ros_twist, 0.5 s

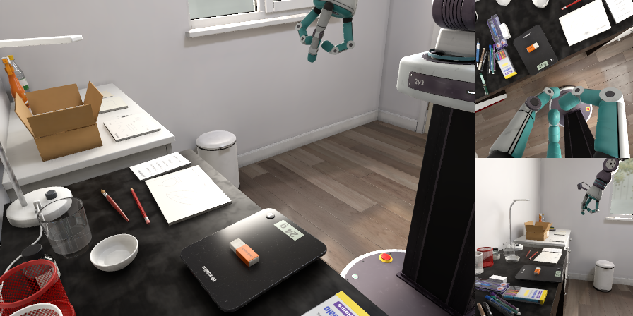R 401 -68 320, 44 -9 -89, -75 -58 -31, 8, tips 0 3 122, 13 7 93, -13 7 93. Camera 818 401 438, -42 -79 -45, -86 50 -8

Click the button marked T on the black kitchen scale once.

twist: {linear: {x: 0.037, y: 0.004, z: -0.082}, angular: {x: 0.08, y: -0.12, z: -0.14}}
gripper: {position: 0.008}
thumb: {thumb_x: 0.000, thumb_y: -0.003, thumb_z: 0.000}
index: {index_x: 0.000, index_y: 0.001, index_z: -0.004}
middle: {middle_x: 0.000, middle_y: 0.001, middle_z: -0.004}
